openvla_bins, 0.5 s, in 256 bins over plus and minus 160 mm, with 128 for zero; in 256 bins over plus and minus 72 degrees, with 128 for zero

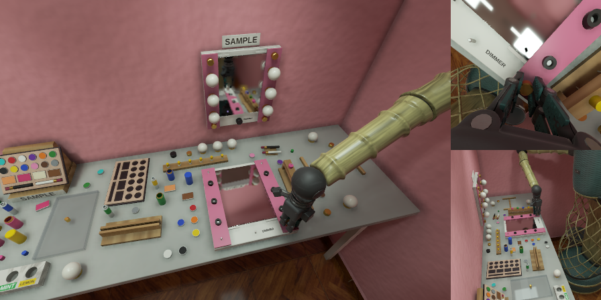R 223 250 717, 1 70 71, 80 -44 42, 21. Camera 1541, 0 -70 -72

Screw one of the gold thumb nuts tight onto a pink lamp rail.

128 128 128 129 199 201 0
